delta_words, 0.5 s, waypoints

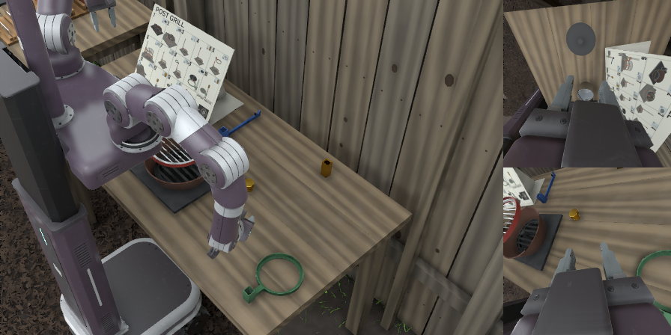R -34 1308 1048, 18 61 77, 89 23 -39, 50. L -516 1146 1777, 0 100 -1, 89 0 45, 50. Base. Camera 1427, 0 73 69, 100 0 0

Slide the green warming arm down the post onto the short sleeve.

R right 10 down 42 near 199 tipnear 11 cw 24 tipright 7 L left 1 up 1 near 1 tipaway 0 B500500500
